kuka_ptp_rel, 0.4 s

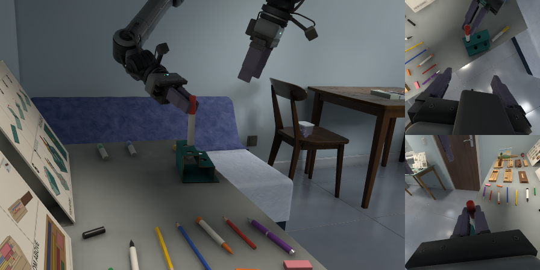R joints -20 44 -34 98 -62 13 159, 77 -104 190, -27 89 -37, 95 30 0, 15. L joints -60 12 -70 125 65 -32 -63, -36 -23 278, 21 -23 -95, -75 -66 0, 94. Torso joints 661. Base. Camera 483 683 362, -48 -84 -26, -88 48 6

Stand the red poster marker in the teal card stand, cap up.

R: PTP_REL {A1 0.67, A2 -0.86, A3 -0.81, A4 -1.96, A5 0.26, A6 -0.56, A7 -1.10}
R: GRIP(11.8)
